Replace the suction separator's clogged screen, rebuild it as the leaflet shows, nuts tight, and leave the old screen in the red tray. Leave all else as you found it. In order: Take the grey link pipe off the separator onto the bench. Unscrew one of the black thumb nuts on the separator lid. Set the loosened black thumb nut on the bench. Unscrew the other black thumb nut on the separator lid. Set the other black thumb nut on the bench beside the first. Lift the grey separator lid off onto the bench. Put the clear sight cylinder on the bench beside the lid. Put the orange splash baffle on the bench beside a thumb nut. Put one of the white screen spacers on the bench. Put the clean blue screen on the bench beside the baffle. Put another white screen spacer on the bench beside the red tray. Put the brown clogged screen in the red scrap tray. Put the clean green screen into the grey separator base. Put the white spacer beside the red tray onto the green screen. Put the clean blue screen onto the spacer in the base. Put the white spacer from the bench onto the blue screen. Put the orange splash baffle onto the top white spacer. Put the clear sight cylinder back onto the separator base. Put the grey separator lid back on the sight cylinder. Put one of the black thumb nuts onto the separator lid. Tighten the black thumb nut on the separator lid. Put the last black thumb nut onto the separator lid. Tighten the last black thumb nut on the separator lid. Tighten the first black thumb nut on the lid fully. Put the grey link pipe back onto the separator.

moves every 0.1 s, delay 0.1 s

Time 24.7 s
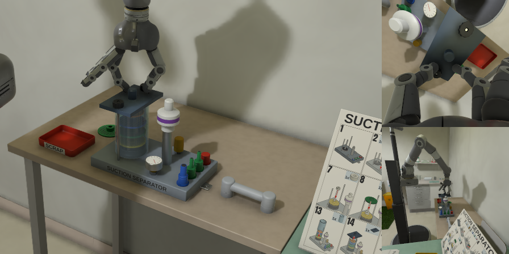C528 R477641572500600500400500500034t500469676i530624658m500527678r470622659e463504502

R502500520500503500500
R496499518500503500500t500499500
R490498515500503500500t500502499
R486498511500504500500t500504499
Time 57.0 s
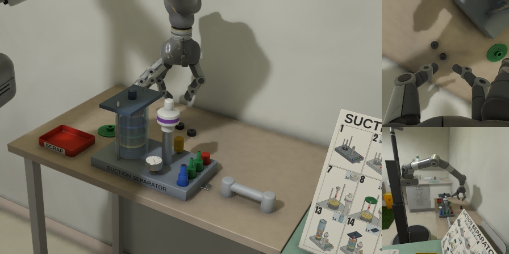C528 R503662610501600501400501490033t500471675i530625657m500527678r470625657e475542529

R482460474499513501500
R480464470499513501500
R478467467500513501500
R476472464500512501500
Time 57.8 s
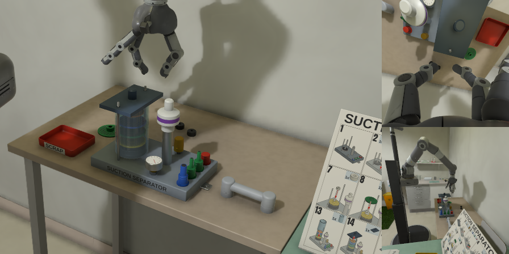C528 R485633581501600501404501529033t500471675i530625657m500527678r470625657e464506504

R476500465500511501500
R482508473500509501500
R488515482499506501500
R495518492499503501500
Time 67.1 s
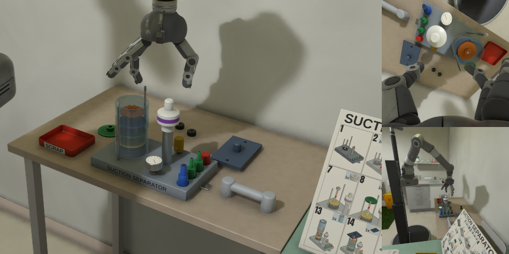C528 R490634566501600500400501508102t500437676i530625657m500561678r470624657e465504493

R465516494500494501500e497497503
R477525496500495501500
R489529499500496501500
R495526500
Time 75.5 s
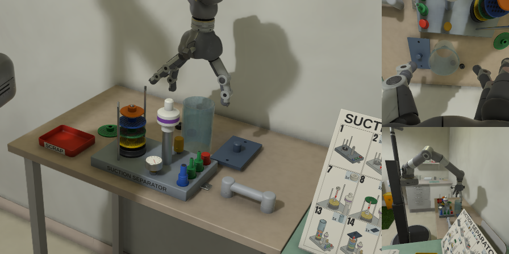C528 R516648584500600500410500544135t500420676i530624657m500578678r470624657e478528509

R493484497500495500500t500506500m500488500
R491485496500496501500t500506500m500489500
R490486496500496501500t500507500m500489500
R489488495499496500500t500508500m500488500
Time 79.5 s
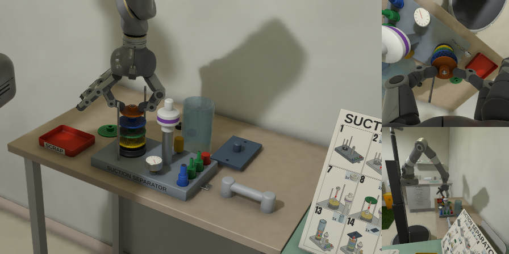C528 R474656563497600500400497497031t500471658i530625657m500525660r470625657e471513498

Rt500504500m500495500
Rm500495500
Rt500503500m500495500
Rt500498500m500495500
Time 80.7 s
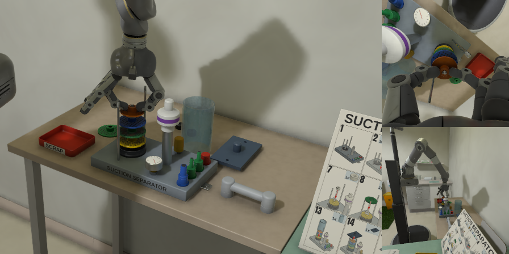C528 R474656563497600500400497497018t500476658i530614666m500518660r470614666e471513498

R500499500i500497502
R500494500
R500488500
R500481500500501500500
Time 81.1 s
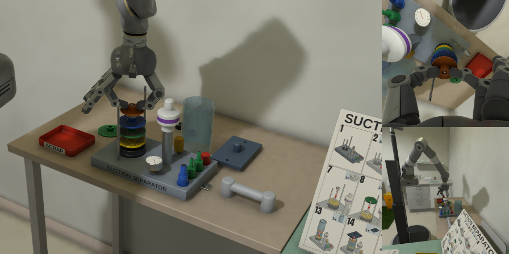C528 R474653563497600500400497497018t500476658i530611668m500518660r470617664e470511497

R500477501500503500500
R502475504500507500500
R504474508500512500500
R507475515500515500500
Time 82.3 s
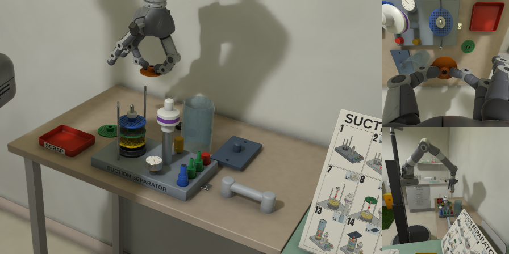C528 R485638589497600501416497554018t500476658i530611668m500518660r470617664e467511508

R511527521501518499500
R509530518501518500500
R507532515500517500500t500502500m500496498
R505534511500517499500
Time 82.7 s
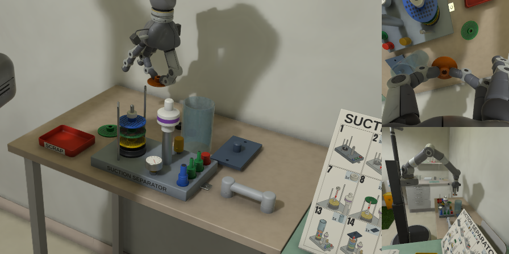C528 R489650598497600502434496575018t500476658i530611668m500517660r470617664e470521519

R504535509501517499500e505523515
R503536506501517499500e506523512
R502537504501517499500
R501537503501515499500
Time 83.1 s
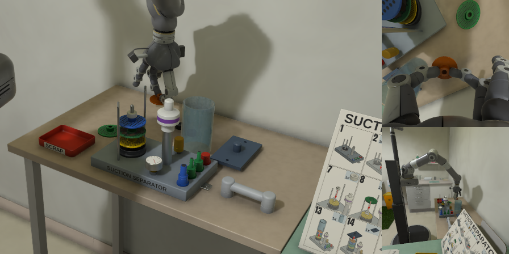C528 R490666602498600503457497590018t500476658i530611668m500517660r470617664e472532526

R500538501501513500500
R500538500
R500537499500502500500
R500529500
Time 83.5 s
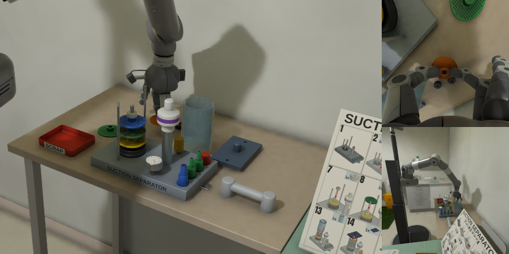C528 R491683602498600503471497596018t500476658i530611668m500517660r470617664e473543532

R500520500
R499512500
R500508499t500501499m500497498
R500504500t500501500m500499500
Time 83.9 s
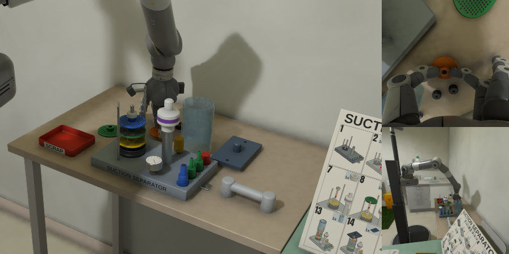C528 R491692602499600503471497596018t500476658i530611668m500517660r470617664e473550535

Rt500499500m500501500
Rt500498500m500502500
Rt500496500m500503500
Rt500495500m500504500
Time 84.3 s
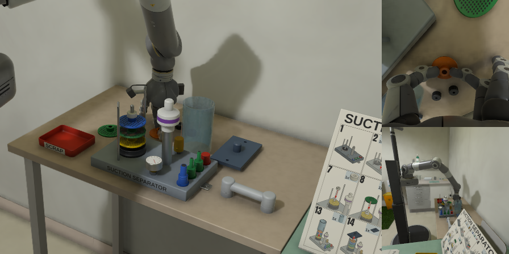C528 R491692602499600503471497596021t500475658i530611668m500519660r470617664e473551535

Rt500495500i500507495m500508500r500504497
Rt500497500i500510492r500506495
Ri500511492r500506495
Ri500508494
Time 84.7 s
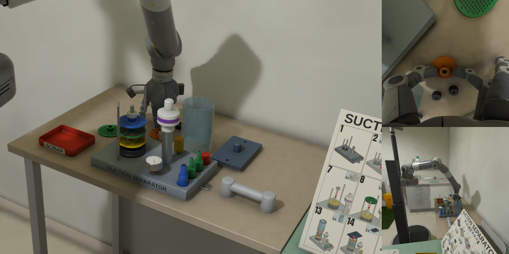C528 R491692602499600503471497596033t500470658i530617663m500526660r470621661e473551535

Ri500505496r500503497
hold
hold
Rr500504497
hold
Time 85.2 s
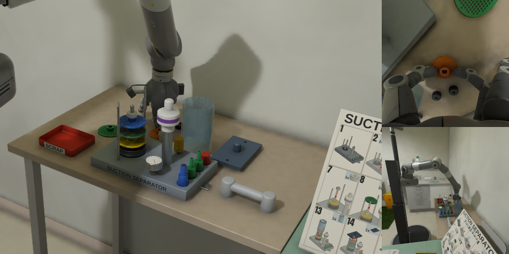C528 R491692602499600503471497596035t500470658i530624658m500527660r470622660e473551535

Rr500503497
Rr500501499
R500499500
R500494500
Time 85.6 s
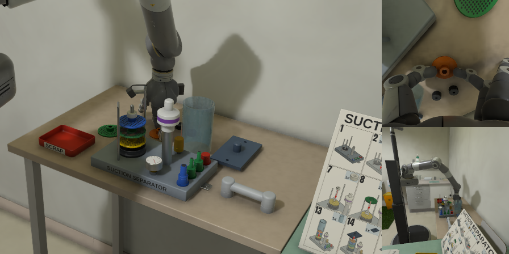C528 R491692602499600503471497596035t500470658i530624658m500527660r470625656e473551535

R500486500
R500473500
R500463500500499500500e498473489
R499458499500496500500e498472486
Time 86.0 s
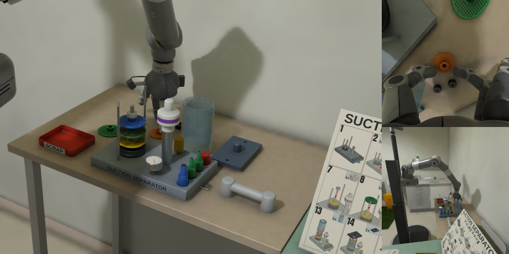C528 R491683602499600503471496596035t500470658i530624658m500527660r470625657e473546534

R499458498500492500500e497472486
R499462497500487500500e497475486
R498466495499484500500e498479486
R496469492499483501500
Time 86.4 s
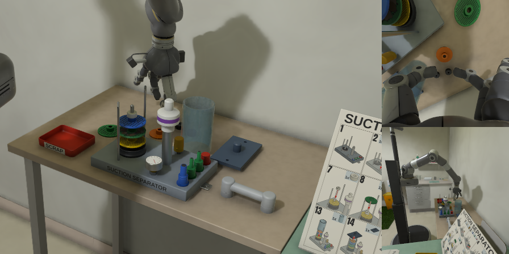C528 R490666601499600504456496590035t500470658i530624658m500527660r470625657e472533527

R495470489499482501500
R494472486500482500500
R492474484500482500500
R491476481499482501500
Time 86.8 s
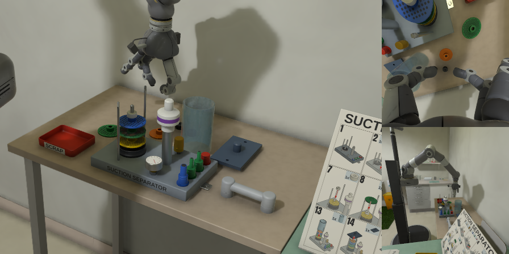C528 R488653596498600503433496574035t500470658i530624658m500527660r470625657e471523520

R490479478499483501500
R489482477500483500500
R488484475500482500500
R487487473499482501500
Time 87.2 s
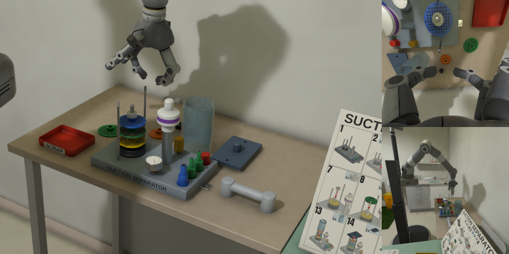C528 R484644586498600503415497553035t500470658i530624658m500527660r470625657e469514510

R487491472499483501500e496487477
R487496472499483500500e497490478
R487501472500483500500
R488506476500485501500
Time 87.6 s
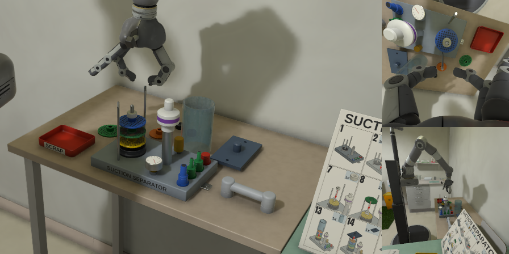C528 R478640573497600501404497528035t500470658i530624658m500527660r470625657e467507500

R490510479499486501500
R492515484499486500500
R494519488500488500500
R497523493500490500500
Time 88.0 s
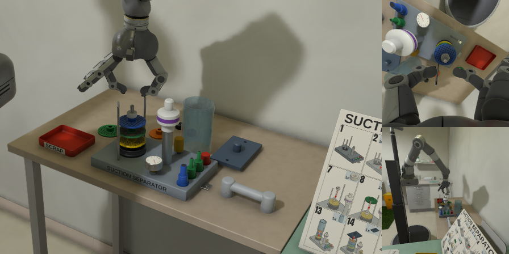C528 R474646564497600500400497506035t500470658i530624658m500527660r470625657e467507495

R499526497500492500500
R499524500
R500520500500499500500
R500514499
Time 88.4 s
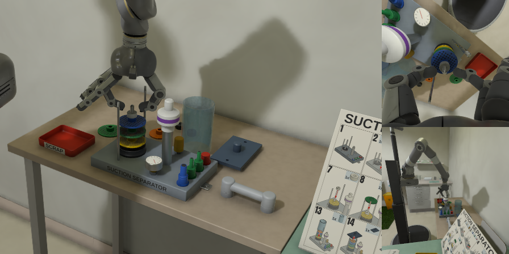C528 R474656563496600500400496497035t500470658i530624658m500527660r470625657e471512498

R500510500
R500505500
R500501500
hold
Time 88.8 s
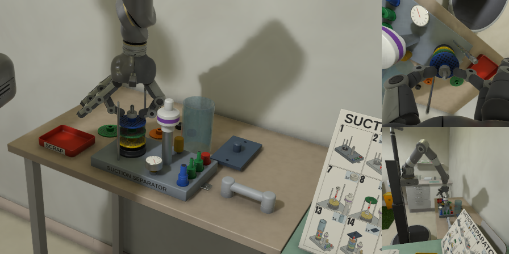C528 R474660563496600500400496497035t500470658i530624658m500527660r470625657e473515500

Rt500505500m500495500
Rt500506500
Rm500495500
Rt500504500m500495500
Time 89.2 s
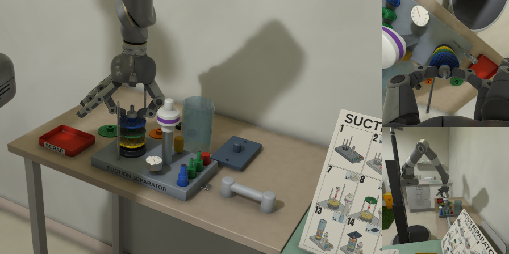C528 R474660563497600500400497497027t500474658i530624658m500523660r470625657e473515500

Rm500495500
Rt500503500m500495500
Rt500499499m500498499r500498502
Ri500497502m500498498r500494505
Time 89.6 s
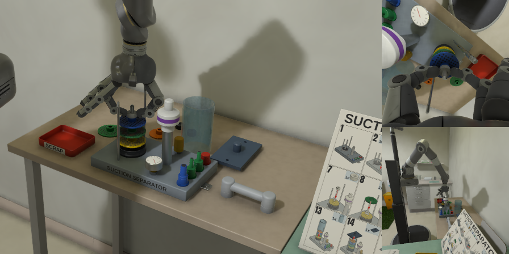C528 R474660563497600500400497497021t500476659i530624658m500520661r470625657e473515500

Rt500500498i500496503r500493506
Rt500503499i500496503m500497499r500494505
Ri500493505r500494505
hold
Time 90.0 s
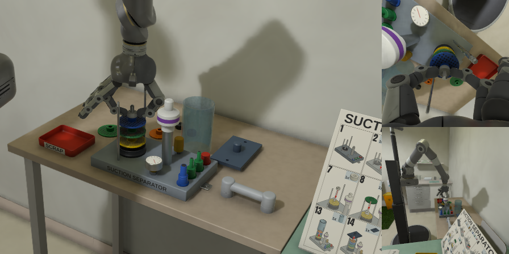C528 R474660563497600500400497497021t500475658i530620661m500519660r470618663e473515500

hold
R500494500i500497502r500499500
R500487500
R500480500t500501499r500499500
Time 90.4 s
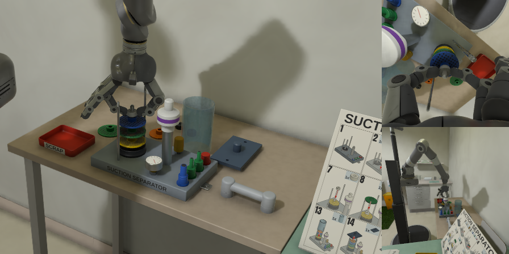C528 R474658563497600500400497497021t500476658i530614665m500520660r470614666e472514499

R499476500e493488489
R499472502e491487488
R500470506
R500473515
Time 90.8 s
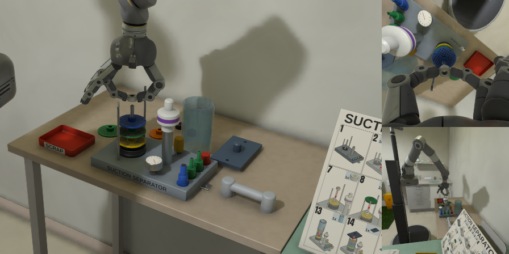C528 R474647564497600500400497497021t500475658i530613665m500520660r470613666e469509495

R500478526
R501489538
R501500547
R500510550
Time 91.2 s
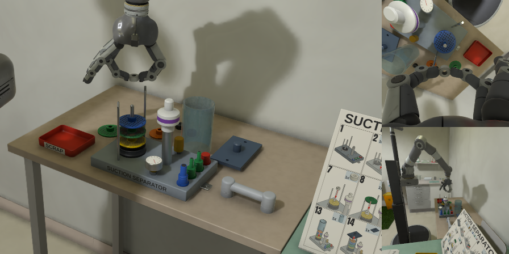C528 R474639577496600500400496497021t500475658i530613665m500520660r470613666e467507499

R500516549e510528539
R500521547e509532539
R501524546e505533539
R501527545e501534539
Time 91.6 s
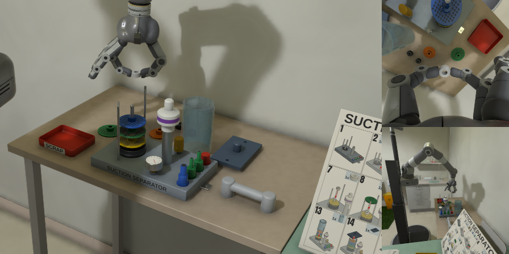C528 R473647598496600499400496497021t500475658i530613665m500520660r470613666e470519516

R501528544e499535538
R501531542e497538537
R501533541e495540535
R501535539
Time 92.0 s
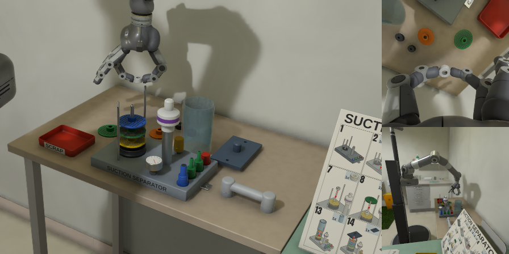C528 R472660618496600499400496497021t500475658i530613665m500520660r470613666e469535533

R501536538
R501539534
R501540531t500501500m500496498r500500501
R501538524
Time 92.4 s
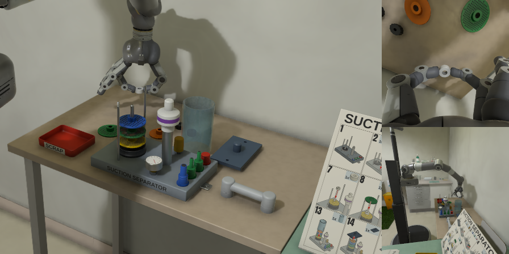C528 R472677634496600499400496497021t500475658i530613665m500520660r470613666e463555548

R501534517
R502527509r500501499
R502520504r500503497
R501514501
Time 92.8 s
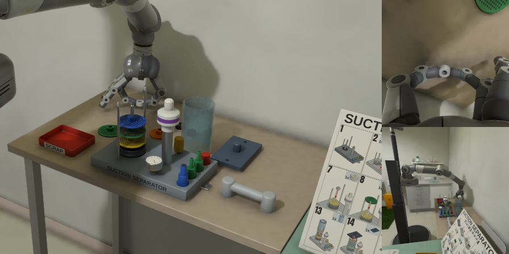C528 R472690640496600499400496497021t500475658i530613665m500519660r470614666e457572556

R500509500m500498499r500501500
Rt500501500m500499500r500499501
Rt500499500m500501500r500498502
R501501500t500497500m500502500
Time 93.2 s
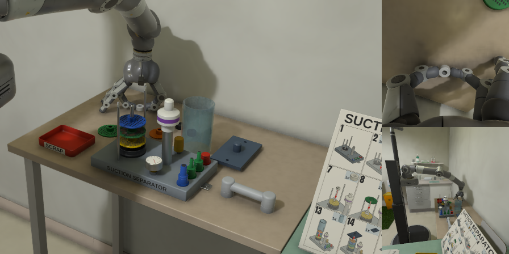C528 R472693640496600500400496497022t500475658i530613665m500520660r470616665e456575557

Rt500496500m500503500
Rt500495500m500504499r500499501
Rt500493501i500504497m500506500r500502498
Ri500506496r500507494
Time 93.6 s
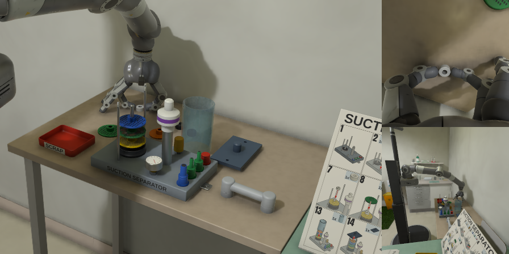C528 R472694640496600500400496497028t500472658i530614665m500523660r470615665e456575557

Rt500495501i500510493r500506495
Rr500508494
Ri500504496m500501500
Rr500505495
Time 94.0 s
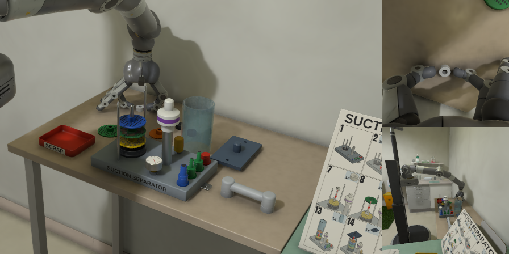C528 R472694640497600500400497497036t500468658i530624658m500527660r470620661e456575557

R500500500i500501499
Rt500499501
Rt500500501r500502499
R500499500
R500494500
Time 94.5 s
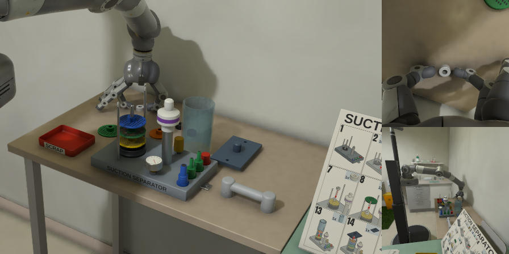C528 R472693640497600500400497497037t500467658i530625657m500527660r470624657e456575557

R500486499t500501500
R500473495t500503500e510477492
R500462489t500503499e514464486
R500456479e517454480
